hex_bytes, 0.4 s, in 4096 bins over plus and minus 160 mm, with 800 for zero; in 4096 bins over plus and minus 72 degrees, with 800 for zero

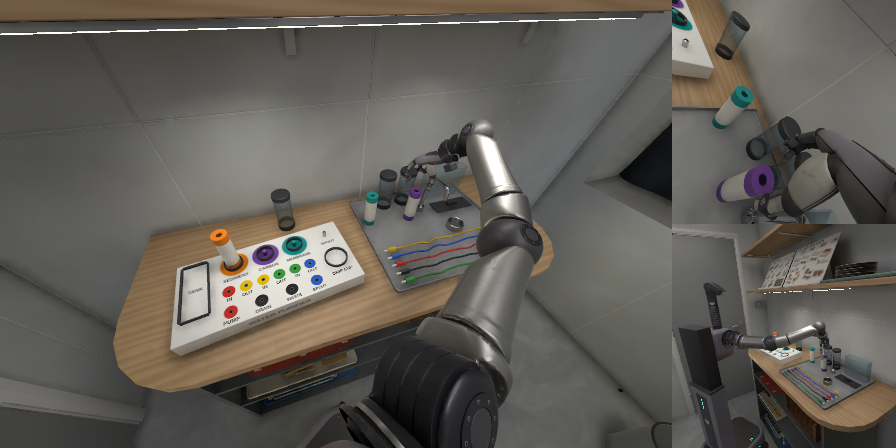R 257 403 591, -1 100 0, -69 0 73, 57, tips 13 4 105, 20 74 105, 6 74 105, -8 34 55. Base. Head -43 45. Camera 1411, 0 70 71, 100 0 0

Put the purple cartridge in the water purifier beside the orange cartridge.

80680780B80080080049B800800800800800800800800800800800800800800800800800
